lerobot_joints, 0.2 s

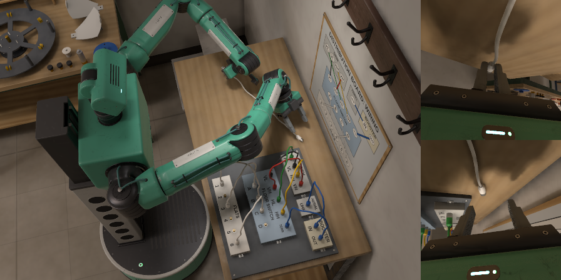R joints 98 -12 -118 57 79 -93 -55, 709 41 55, 35 -56 -75, 84 55 -1, 60. L joints 102 48 -121 107 91 -108 -1, 483 385 36, -36 56 -75, -84 -55 0, 13. Torso joints 604. Base. Camera 351 -818 1542, 0 50 -87, 98 -16 -9
{"right_j1.pos": 97.6, "right_j2.pos": -12.1, "right_j3.pos": -118.3, "right_j4.pos": 57.1, "right_j5.pos": 78.8, "right_j6.pos": -93.1, "right_j7.pos": -55.0, "right_grip.pos": 55, "left_j1.pos": 101.9, "left_j2.pos": 48.3, "left_j3.pos": -120.8, "left_j4.pos": 106.6, "left_j5.pos": 90.6, "left_j6.pos": -108.5, "left_j7.pos": -1.1, "left_grip.pos": 12, "t1.pos": 604.0, "forward.pos": 0.0, "left.pos": 0.0, "turn_left.pos": 0.0}

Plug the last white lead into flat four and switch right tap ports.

{"right_j1.pos": 96.3, "right_j2.pos": -12.5, "right_j3.pos": -118.6, "right_j4.pos": 56.0, "right_j5.pos": 78.0, "right_j6.pos": -92.4, "right_j7.pos": -54.9, "right_grip.pos": 55, "left_j1.pos": 102.1, "left_j2.pos": 49.7, "left_j3.pos": -120.7, "left_j4.pos": 108.9, "left_j5.pos": 90.8, "left_j6.pos": -108.8, "left_j7.pos": 0.4, "left_grip.pos": 0, "t1.pos": 604.1, "forward.pos": 0.0, "left.pos": 0.0, "turn_left.pos": 0.0}
